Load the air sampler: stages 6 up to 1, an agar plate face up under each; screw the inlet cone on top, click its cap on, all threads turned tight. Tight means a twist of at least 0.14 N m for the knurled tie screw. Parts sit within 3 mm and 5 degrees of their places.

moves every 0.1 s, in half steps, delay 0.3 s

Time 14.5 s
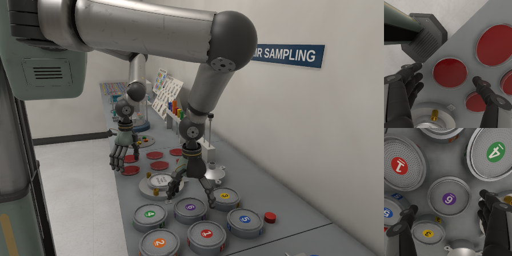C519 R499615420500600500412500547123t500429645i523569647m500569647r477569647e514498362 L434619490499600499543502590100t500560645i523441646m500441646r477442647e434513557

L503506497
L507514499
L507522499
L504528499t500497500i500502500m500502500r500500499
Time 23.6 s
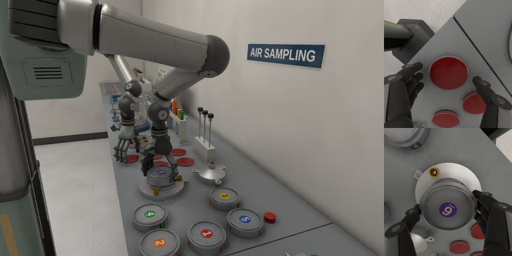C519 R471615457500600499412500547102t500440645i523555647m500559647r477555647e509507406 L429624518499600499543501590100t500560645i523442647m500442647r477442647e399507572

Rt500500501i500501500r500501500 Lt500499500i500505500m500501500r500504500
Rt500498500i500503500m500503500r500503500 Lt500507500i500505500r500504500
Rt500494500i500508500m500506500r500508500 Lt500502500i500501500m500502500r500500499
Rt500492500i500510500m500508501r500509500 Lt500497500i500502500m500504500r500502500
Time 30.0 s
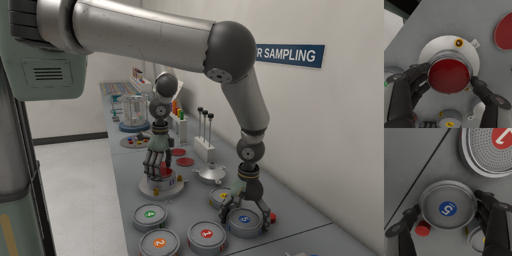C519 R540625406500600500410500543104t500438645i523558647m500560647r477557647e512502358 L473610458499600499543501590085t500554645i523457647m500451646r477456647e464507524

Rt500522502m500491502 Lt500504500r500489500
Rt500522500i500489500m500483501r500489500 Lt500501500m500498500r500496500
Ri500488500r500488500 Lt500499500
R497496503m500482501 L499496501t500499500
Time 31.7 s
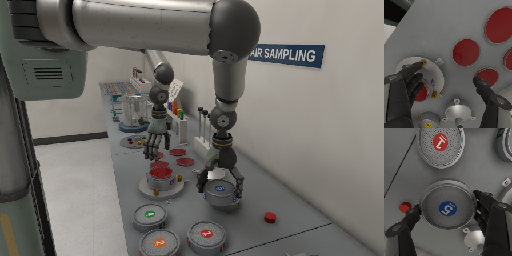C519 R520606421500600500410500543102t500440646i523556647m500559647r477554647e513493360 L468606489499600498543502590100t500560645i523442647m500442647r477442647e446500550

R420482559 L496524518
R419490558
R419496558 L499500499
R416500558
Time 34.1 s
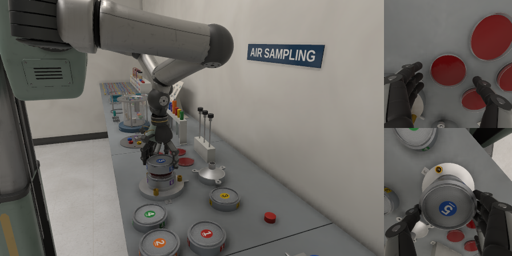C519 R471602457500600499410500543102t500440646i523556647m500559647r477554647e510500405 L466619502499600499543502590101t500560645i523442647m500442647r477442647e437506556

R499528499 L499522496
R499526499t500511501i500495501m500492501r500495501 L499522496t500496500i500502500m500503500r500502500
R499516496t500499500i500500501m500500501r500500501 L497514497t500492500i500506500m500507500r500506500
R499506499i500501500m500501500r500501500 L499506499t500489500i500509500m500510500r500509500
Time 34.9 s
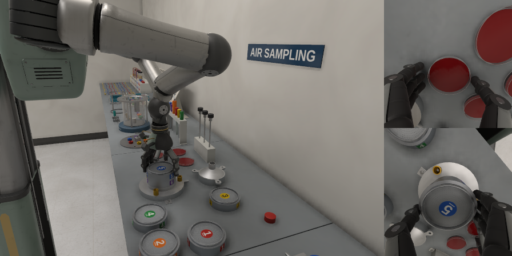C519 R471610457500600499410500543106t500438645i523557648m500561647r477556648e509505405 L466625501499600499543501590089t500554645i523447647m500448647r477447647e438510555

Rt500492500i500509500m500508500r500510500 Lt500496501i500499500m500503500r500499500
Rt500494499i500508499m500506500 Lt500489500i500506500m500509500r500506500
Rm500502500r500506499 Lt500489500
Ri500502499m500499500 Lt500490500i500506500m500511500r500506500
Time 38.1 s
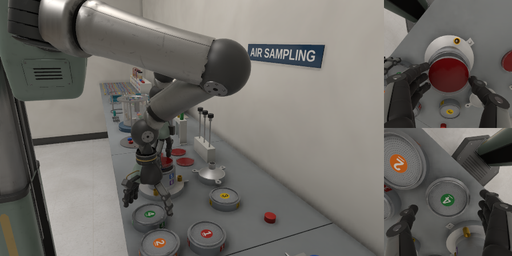C519 R467616411500600500410500543123t500429645i523570647m500570647r477570647e512509363 L474598457499600499543501590081t500551645i523456647m500452647r477457647e466495523

R497522500 L496514501
R497532500 L496518501
R499536499t500503500i500498500m500499500r500498500e489530489 L496518501t500492500i500502500m500508500r500502500
R499530499t500506500i500495500m500495500r500495500e489526486 L497512503t500497500i500501500m500503500r500501500
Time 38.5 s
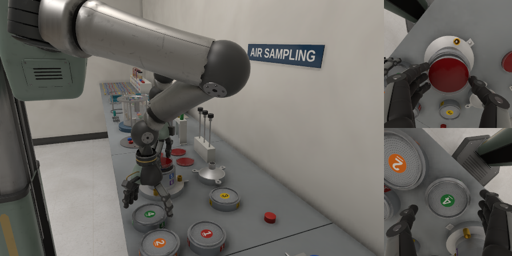C519 R467617411500600500410500543123t500429645i523570647m500570647r477570647e512509363 L473599457499600499543501590081t500551645i523456647m500452647r477457647e466496523

R499516499t500509500i500491500m500492500r500491500 L497506500t500501500i500499500m500499500r500499500
R497506500t500510500i500490500m500490500r500490500 L497502500
Rt500509500i500489500m500490500r500489500 Lt500501500i500499500m500499500r500499500
Rt500502501i500495500m500491500r500495500 Lt500501500i500498500m500499500r500498500
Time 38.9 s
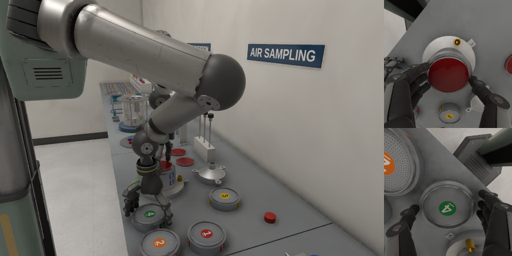C519 R467624410500600500410500543116t500433645i523566647m500567647r477566647e510515361 L473603457499600499543501590083t500552645i523456647m500451647r477457647e466498523

Rt500494500i500495500m500501500r500495500 Lt500503500i500497500m500497500r500496500
Rt500501501i500499500m500499500r500499500 Lt500507500i500491500m500494500r500491500
Rt500513502i500494501m500495501r500494501 Li500490500m500493500r500489500
R499498501t500523502i500490501m500488501r500490501 Lt500503500m500495500
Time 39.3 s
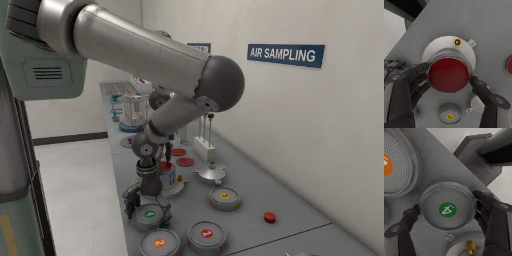C519 R467625410500600500410500543105t500437645i523556647m500559647r477556647e509516361 L473603457499600499543501590086t500553645i523454647m500450647r477455647e466499523

Rt500523502i500489501m500487502r500488501 Li500496499m500498500
Rt500525501i500486500m500484501r500485500
Ri500485500
R497498503i500486500
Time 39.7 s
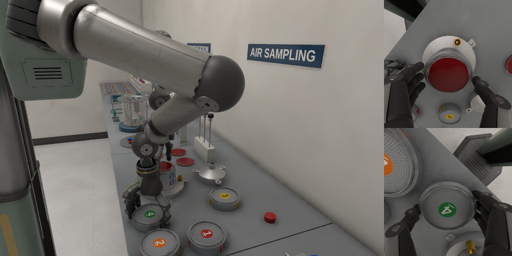C519 R467625410500600500410500543103t500438646i523554647m500559647r477554647e509516361 L473603457499600499543501590097t500558645i523444647m500443647r477444647e466499523

hold
R497498503
hold
hold
hold
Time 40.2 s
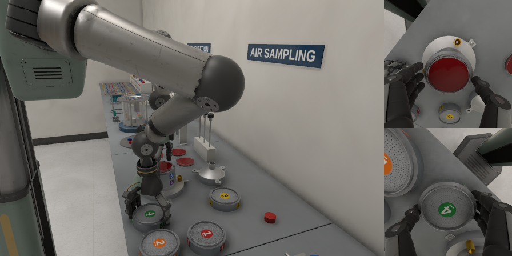C519 R467625411500600500410500543102t500438645i523553647m500558647r477554647e509516361 L473603457499600499543501590097t500558645i523444646m500443647r477444647e466499523

R497484500 L497486500
R500468503 L497470503t500502499i500498500m500498500r500498499
R510442515 L495458514
R520420534 L492456531
R522412555 L485472558r500499500
R516414569e522438563 L480490584t500501500
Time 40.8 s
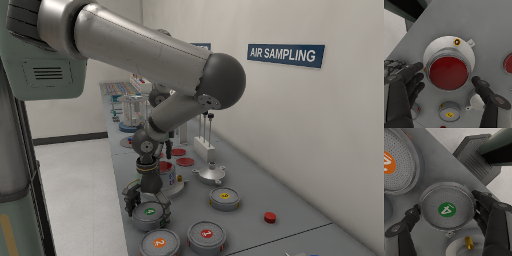C519 R467622411500600500410500543102t500438645i523553647m500558647r477554647e510514361 L473600457499600499543501590097t500558645i523443646m500443647r477444647e466497523

R504422571e515446571 L476500596
R489434568e511440580 L474502601
R481458565e504448588 L474508598
R481480565e495472582 L474516592
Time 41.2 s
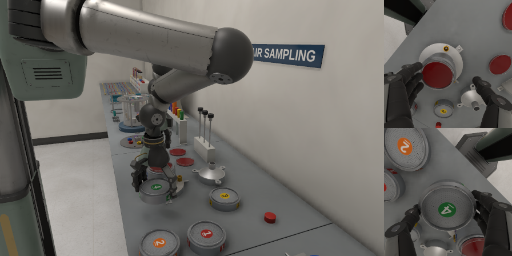C519 R472604421500600500410500543102t500438645i523553647m500558647r477554647e514502370 L471594469499600499543501590100t500559645i523442647m500442647r477442646e460492535

R491492578e491492575 L476528591
R502500589e488502569 L477538587
R504504585503500500500e484502565 L478548585
R504506568e486504548 L480552584
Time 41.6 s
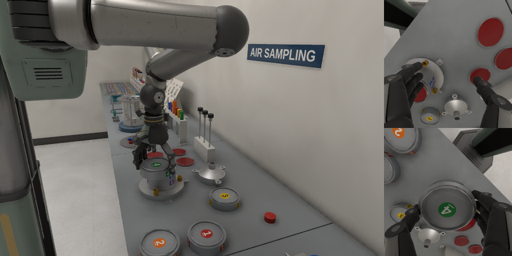C519 R469594436500600499410500543102t500438645i523553647m500558647r477554647e515492389 L465596491500600498543502590101t500560645i523442647m500442647r477442646e444491553

R502504544 L480552581
R499502521 L480550575
R500500506 L482544567e445526522
L484536557e455524515
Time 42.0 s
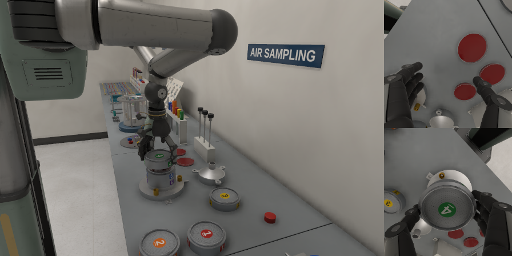C519 R470596454500600499410500543102t500438645i523553647m500558647r477554647e512493403 L461607511499600498543502590101t500560645i523442647m500442647r477442647e429494564

L489524537e473516507
L495512520e490508502
hold
L499498499
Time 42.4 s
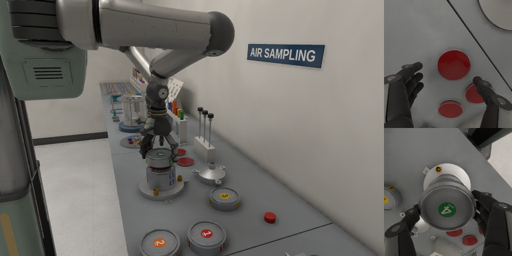C519 R470596457500600500410500543102t500438645i523553647m500558647r477554647e511493405 L457617526499600498543502590101t500560645i523442647m500442647r477442647e417499569

hold
hold
L499498499
hold
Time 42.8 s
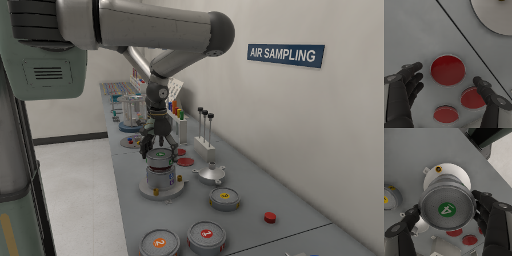C519 R470596457500600500410500543102t500438645i523553647m500558647r477554647e511493405 L457619529500600498543502590101t500560645i523442647m500442647r477442647e415500570

R499498496 L500498497
R499498493 L501498496
hold
hold
hold
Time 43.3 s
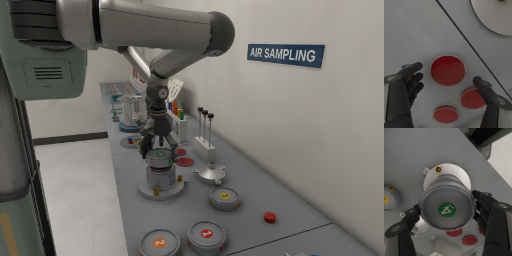C519 R470596457500600500410500543102t500438645i523553647m500558647r477554647e511493405 L457619529500600498543502590101t500560645i523442647m500442647r477442647e415500570

R500508497 L497504494
R501520496 L497514492
R501526493 L497522494
R500528494t500518501i500490500m500489501r500490500 L499526496t500497500i500502500m500501500r500502500
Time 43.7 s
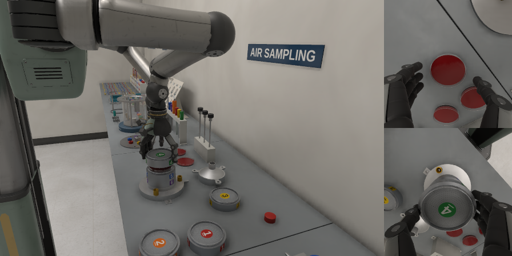C519 R470596457500600500410500543102t500438645i523553647m500558647r477554647e511493405 L457619529500600498543502590101t500560645i523442647m500442647r477442647e415500569

R500520497t500506501i500497500m500496500r500497500 L499520496t500494500i500505500m500505500r500506500
R499510499t500499500i500501500m500501500r500501500 L497510497t500491500i500509500m500508500r500509500
Lt500489500i500511500m500510500r500511500
Ri500501500m500501500r500501500 Li500511500m500511500r500511500
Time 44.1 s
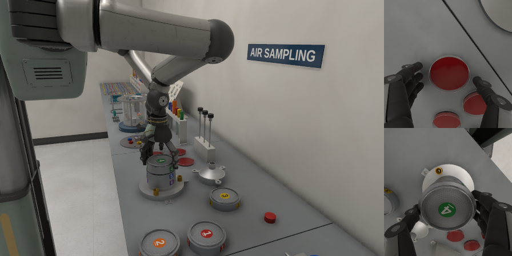C519 R471603456500600500410500543103t500438645i523553647m500558647r477554647e511498405 L457624528500600498543502590099t500559645i523443646m500442647r477443646e416503568

Rt500500501i500501500m500501500r500501500 L500498497t500493500i500505500m500505500r500505500
Rt500498500i500503500m500503500r500503500 Lt500505500i500501500m500501500r500501500
Rt500495500i500509500m500506500r500509500 Lt500501501i500501500m500502500r500501500
Rt500493499i500512500m500509500r500511500 Lt500496501i500503500m500504500r500503500
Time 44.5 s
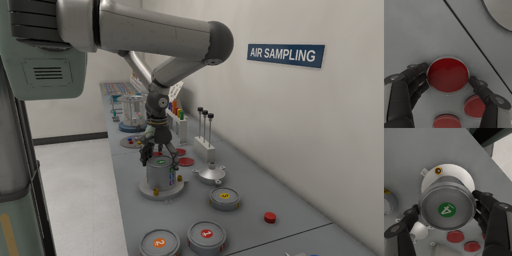C519 R471603456500600500410500543107t500436645i523555647m500560647r477556647e511499405 L456625528500600499543502590083t500551645i523455646m500450647r477455646e417504568

Rt500496500i500509500m500506500 Lt500488500i500508500m500509500r500508500
Rt500499500m500502500
Rm500499500 Lt500489500i500507500m500509500r500507500
R499496496 L499496499m500509500
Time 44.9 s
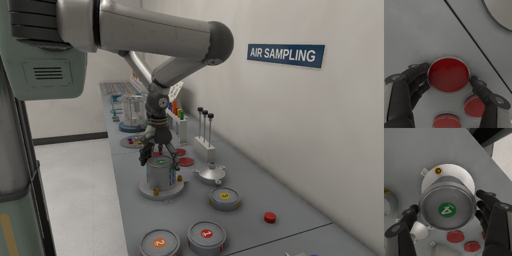C519 R471603456500600500410500543120t500430645i523565647m500568647r477565647e511499405 L457625528500600499543501590083t500552645i523456646m500451647r477456646e417504568

R499484496 L499486499
R500468497t500499500i500501500m500501500r500502500 L500470494
R511446494t500498500i500502500m500502500 L504452476
R527428487e511438477 L508438455
R545422480e510412467 L515434436e545472485
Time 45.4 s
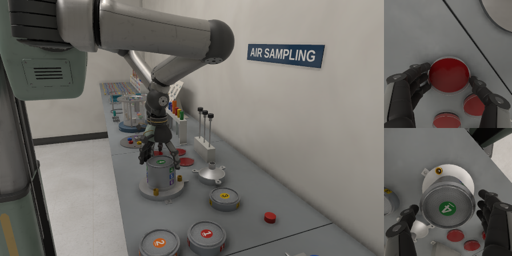C519 R471601456500600500410500543119t500430645i523567647m500568647r477567647e511498405 L457623528500600499543501590081t500552645i523458647m500453647r477458647e416503568

R561424475e508414452 L518438425e558474478
R568426474 L519440421
R566426475 L519440421
R566426475e498446442 L517440422
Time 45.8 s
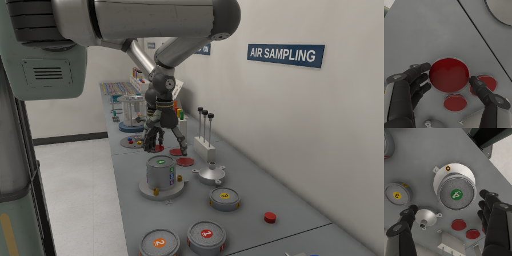C519 R478586454501600500410500543123t500428645i523569647m500570646r477569647e513484399 L459610518500600499543501590081t500552645i523458647m500453647r477458647e420498568

R566428475e488428452 L516442423
R572434472e485434452 L516448418
R577442469 L519458412
R584458468 L520474408
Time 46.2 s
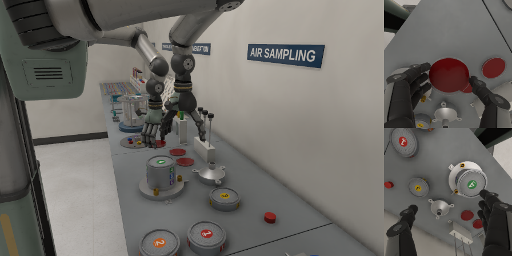C519 R494570448500600500409500543124t500428645i523569647m500570646r477569647e513471385 L463597501500600499543501590081t500552645i523458647m500453647r477458647e434493561

R590474465 L522488404e574496421
R590496465499500499500 L522498404e575482411
R583518469499500499500 L520502405e565486410
R555552478 L519506418e550500423
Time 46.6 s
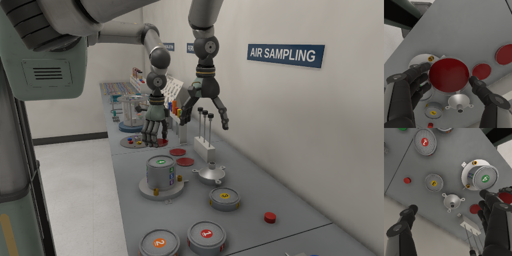C519 R512559442500600501409500543124t500428645i523569647m500570646r477569647e511460374 L468590481499600499543501590081t500552645i523458647m500453647r477458647e449490549

R527578490 L513506432
R508596497 L508504457
R500600500 L503502480
R497602503 L499500493
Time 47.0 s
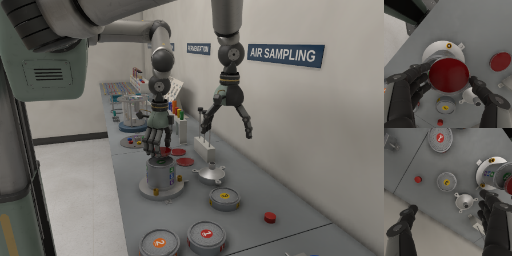C519 R527567436499600500409499542124t500428645i523569647m500570646r477569647e511463370 L473591461499600499543501590081t500552645i523458647m500453647r477458647e463488529

R497598503
R497600500
R499598499
R499588499
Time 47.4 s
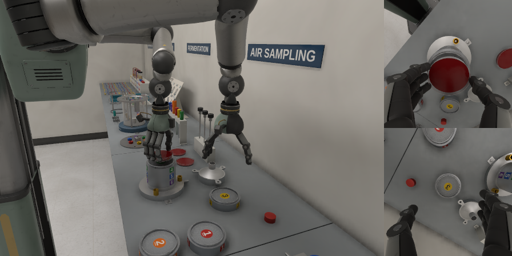C519 R528589436500600500409500543124t500428645i523569647m500570646r477569647e515477374 L474592457499600499543501590081t500552645i523458647m500453647r477458647e466490523

R497572500
R497546500
R497524500
R497508500
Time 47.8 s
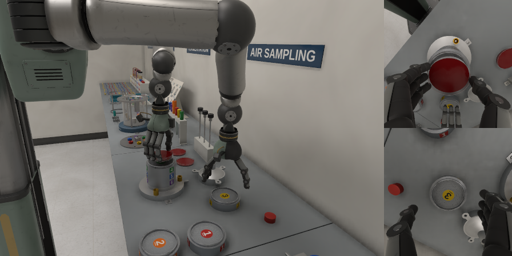C519 R528610436500600500410500543124t500428645i523569647m500570646r477569647e515491378 L474592457499600499543501590081t500552645i523458647m500453647r477458647e466490523

hold
hold
hold
hold
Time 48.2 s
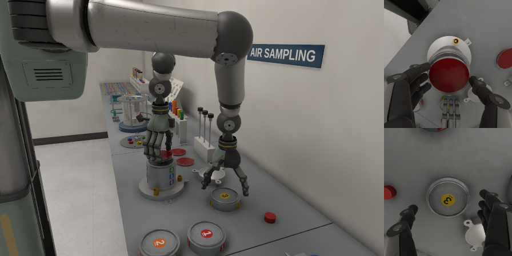C519 R528615436500600500410500543124t500428645i523569647m500570646r477569647e515496380 L473592457499600499543501590081t500552645i523458647m500453647r477458647e466490523

hold
R497496503 L496500501
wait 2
L499498501
hold
R499500501 L497500500
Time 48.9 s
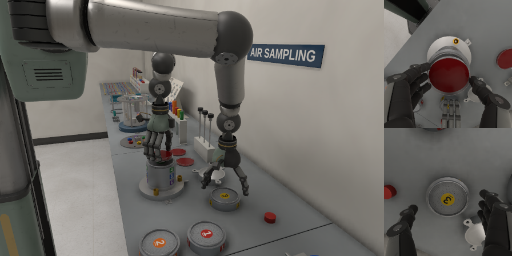C519 R528615436500600500410500543124t500428645i523569647m500570646r477569647e515496380 L473592457499600499543502590081t500552645i523458647m500453647r477458647e466490523

R497510500 L497506500
R497524500 L496514499
R499536499 L496518499
R499540499t500503500i500498500m500498500r500498500 L497518500t500491500i500504500m500506500r500504500
R496530499t500506500i500495500m500494500r500495500 L497512500t500497500i500501500m500502500r500501500
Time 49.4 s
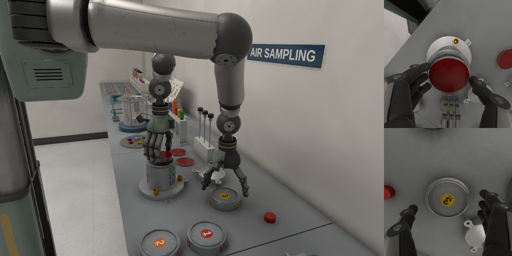C519 R528617436500600500410500543124t500428645i523569647m500570646r477569647e515497380 L473593457499600499543501590081t500552645i523458647m500453647r477458647e466490523

R497518500t500509500i500492500m500491500r500491500e496524507 L497506500t500501500i500499500m500499500r500499500
Rt500511500i500490500m500490500r500490500e497516503
R497500500t500509500i500489500m500490500r500489500 Lt500501500i500499500m500499500r500499500
R497498500i500496500m500500499r500495500 Lt500501500i500499500m500499500r500499500
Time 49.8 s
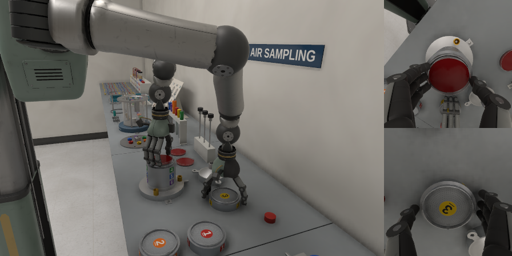C519 R528625436500600500410500543115t500432645i523566647m500565647r477566647e514502382 L473596457499600499543502590083t500553645i523457647m500452647r477458647e466493523

Rt500494500i500496500m500501500r500495500 Lt500503500i500497500m500497500r500497500
Rt500501501i500499500m500496501r500498500 Lt500506500i500491500m500494500r500491500
Rt500511503i500494501m500491502r500494501 Lt500507500i500488500m500492500r500487500
Rt500522503i500490501m500487502r500489501 Lt500504500m500494500
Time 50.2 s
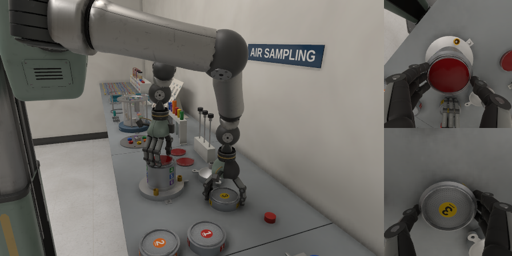C519 R528625436500600500410500543105t500438645i523557647m500561646r477556647e514504382 L473597457499600499543501590086t500554645i523456647m500451647r477456647e466493523

Rt500524502i500488501m500486501r500488501 Lt500501500m500498500
Rt500525500i500487500m500484500r500486500 Lt500499500
R497496500i500487500r500486500 L497496500
R497484500m500484501 L497484500
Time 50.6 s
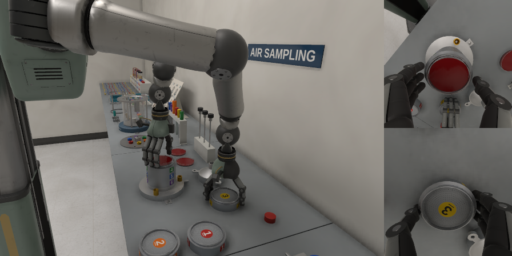C519 R528625436500600500410500543103t500438646i523554647m500559647r477554647e514504382 L473597457499600499543501590098t500559645i523444647m500443647r477444647e466493523

R496466501 L499470501t500501500i500498500m500499500r500499500
R492438503 L503460514t500502500m500498500r500498500
R482416507 L509458534i500498500
R461414515 L519472561
R437420525t500523501i500489500m500486501r500488500 L529490585
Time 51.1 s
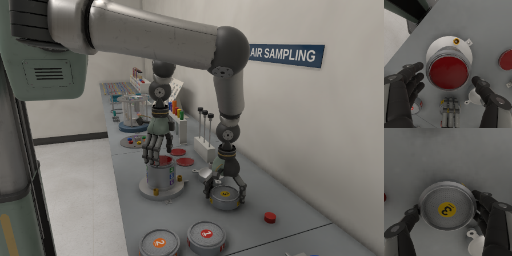C519 R528622436500600500410500543102t500438645i523553647m500558646r477553647e514502380 L473593457499600499543502590097t500558645i523444647m500444647r477443647e466491523

R425426528 L535502596
R425428528 L535508599
R423434528t500522501e499464527 L534520594e462498547
R417440531e498468537 L532536590
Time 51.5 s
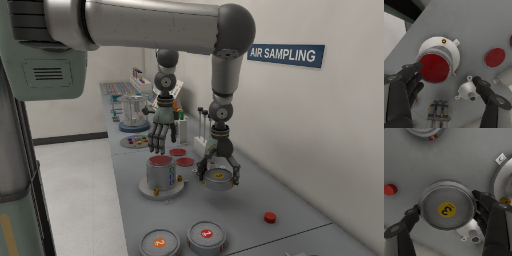C519 R520604439500600501410500543102t500438645i523553647m500558646r477553647e515492377 L478588469499600499543501590100t500560645i523442647m500442647r477442647e460486534

R410460532t500521502e496486547 L528554580
R404480532i500490501m500487501r500489501e496498552 L523568570
R401492535e492508565 L525576563
R401500535e490514571 L522580558
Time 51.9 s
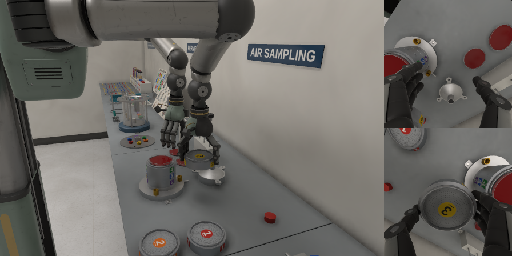C519 R503590445501600500410501543102t500438645i523553647m500558646r477553647e515484382 L486592490499600498543502590100t500560645i523442647m500442647r477442647e452486546

R411504531e488512567 L518570551
R425506525e485504561 L513558544
R449504515e488492544 L512538528
R472502506e493486524 L504522516
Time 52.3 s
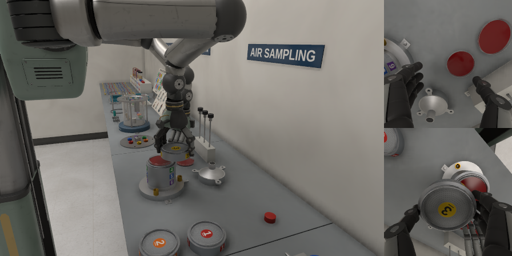C519 R482588453501600500410501543102t500438645i523554647m500558646r477553647e514485395 L492609505499600498543502590100t500560645i523442647m500442647r477442647e449494548

R489498500e497490509
Re500498500
hold
R499498499
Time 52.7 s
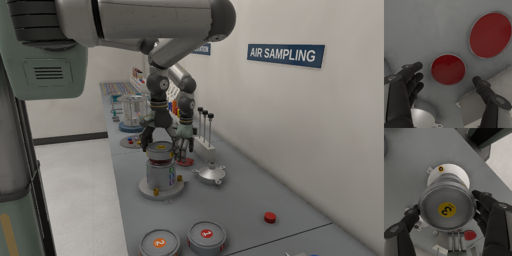C519 R471589457501600500410501543102t500438645i523554647m500558646r477553647e511484406 L495618513499600498543502590100t500560645i523442647m500442647r477442647e449500548

hold
L499498499
L500498497
R499498496
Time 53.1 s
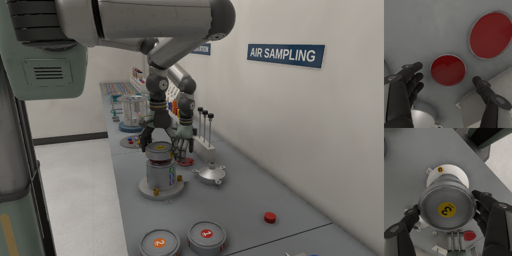C519 R470589457500600500410500543102t500438645i523554647m500558646r477553647e510484407 L495619513500600498543502590100t500560645i523442647m500442647r477442647e449500548

L499498496
hold
R499498499
hold
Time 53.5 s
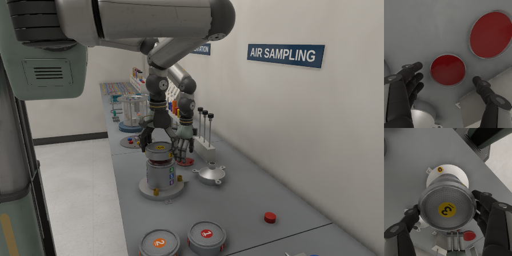C519 R470589457500600500410500543102t500438645i523554647m500558646r477553647e510484407 L495619513500600498543502590100t500560645i523442647m500442647r477442647e449500548

R499504499 L497502497
R500516497 L496508496
R500526494 L496516496
R500530494 L496524496
R500524497t500511502i500495500m500493501r500494500 L497524497t500495500i500503500m500503500r500503500
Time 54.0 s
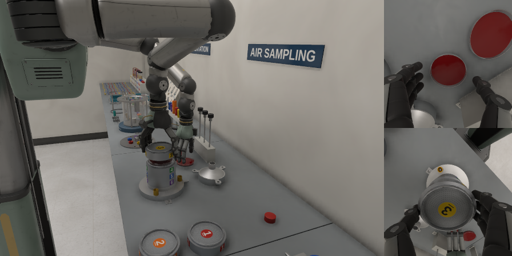C519 R470590457500600500410500543102t500438645i523554647m500558646r477553647e511485407 L495619512500600498543502590100t500560645i523442647m500442647r477442647e449500548

R499514499t500501500i500500501m500500501r500500501 L499514499t500492500i500506500m500506500r500506500
R499506499t500499500i500501500m500501500r500501500 L499506499t500489500i500509500m500509500r500509500
Lt500491500i500511500m500511500r500511500
Rt500499500i500501500m500501500r500501500 Lt500493500i500511500m500511500r500511500
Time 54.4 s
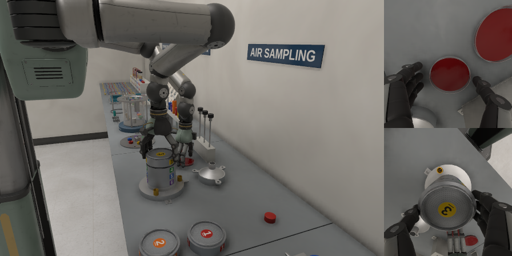C519 R471596457500600499410500543103t500438645i523554647m500558646r477553647e510489407 L494624512499600498543502590099t500559645i523442647m500442647r477442647e449503546

Lt500507500i500505500m500499500r500505500
Rt500496500i500505500m500505500r500505500 Li500504500r500504500
R499500499t500494500i500509500m500507500r500510500 Lt500499500i500499500m500501500r500501500
Ri500510500m500507500r500511500 Lt500490500i500504500m500506500r500504500
